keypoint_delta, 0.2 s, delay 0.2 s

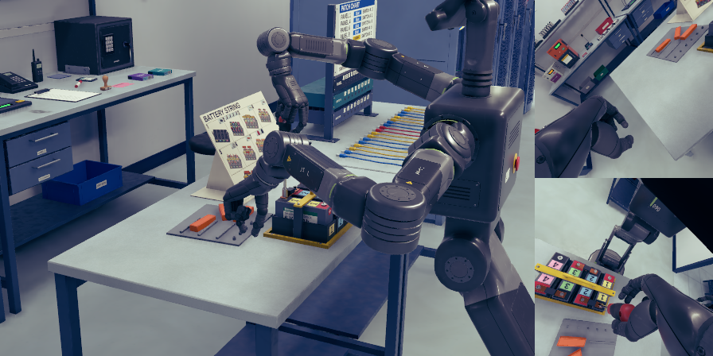R 55 485 1920, -24 95 20, 72 31 -62, 38, tips 15 20 124, 24 73 125, 7 73 125, -10 40 66, -21 39 59. L -37 592 1451, 0 100 0, 81 0 -58, 6, tips 16 -32 124, 16 -62 126, 6 -43 74, -10 -40 66, -22 -39 59. Base. Camera 792, 0 31 95, 100 0 0

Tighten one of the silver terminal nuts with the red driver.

R509498518476502441492499492t500500500i500500500m500500500r500500499l500499499 L500500499504500498497500504t500500500i500500500m500500500l500500499 B500500500
